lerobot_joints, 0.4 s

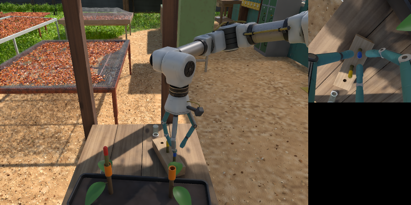R joints 62 58 -71 102 -106 88 -149, 474 -250 876, 0 1 -100, 98 19 0, 28, tips 0 -20 199, 18 11 199, -17 10 199. Torso joints 404. Base. Camera 595 393 1390, -6 -88 -47, -100 7 0
{"j1.pos": 62.0, "j2.pos": 57.6, "j3.pos": -70.6, "j4.pos": 101.9, "j5.pos": -105.7, "j6.pos": 87.8, "j7.pos": -148.8, "grip.pos": 16, "thumb_x.pos": 0.0, "thumb_y.pos": -20.2, "thumb_z.pos": 199.1, "index_x.pos": 17.9, "index_y.pos": 10.7, "index_z.pos": 199.2, "middle_x.pos": -17.4, "middle_y.pos": 10.1, "middle_z.pos": 199.2, "t1.pos": 404.3, "forward.pos": 0.0, "left.pos": 0.0, "turn_left.pos": 0.0}

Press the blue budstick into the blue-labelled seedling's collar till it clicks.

{"j1.pos": 59.7, "j2.pos": 56.9, "j3.pos": -71.8, "j4.pos": 99.7, "j5.pos": -108.1, "j6.pos": 84.8, "j7.pos": -149.8, "grip.pos": 16, "thumb_x.pos": 0.0, "thumb_y.pos": -20.5, "thumb_z.pos": 199.1, "index_x.pos": 17.6, "index_y.pos": 10.4, "index_z.pos": 199.1, "middle_x.pos": -17.6, "middle_y.pos": 10.4, "middle_z.pos": 199.3, "t1.pos": 404.3, "forward.pos": 0.1, "left.pos": -0.2, "turn_left.pos": 0.0}
